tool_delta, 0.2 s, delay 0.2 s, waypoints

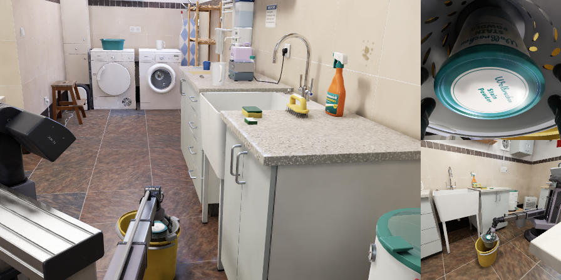R -238 968 1651, 0 93 37, -100 0 0, 124, tips 18 -70 147, 18 70 147, -18 70 147, -18 -70 147. Camera 1251, 1 29 96, 100 -3 0

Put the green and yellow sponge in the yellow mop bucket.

R482500455500500501499t500500500i500500500m500500500r500500500
